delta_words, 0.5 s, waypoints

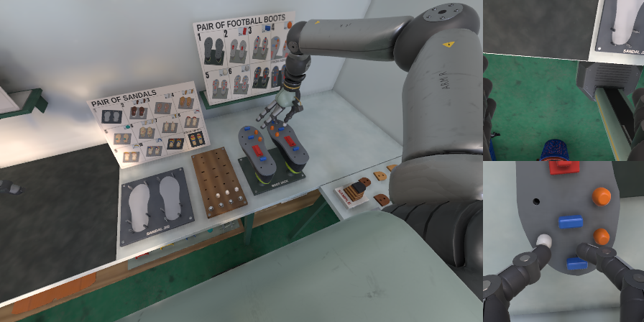R 172 496 588, -3 100 0, -94 -3 -35, 23, tips 0 -21 145, 23 102 130, 0 19 146, -23 102 130. L -538 328 145, 0 100 0, 93 0 36, 126, tips 0 76 145, 23 -74 147, 0 -74 147, -23 -74 147. Base. Head -21 53. Camera 660, 0 80 60, 100 0 0

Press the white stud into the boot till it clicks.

R left 2 down 20 near 2 tipaway 0t500500500i500501499m500500500r500501499 L near 1 tipaway 0 B500500500
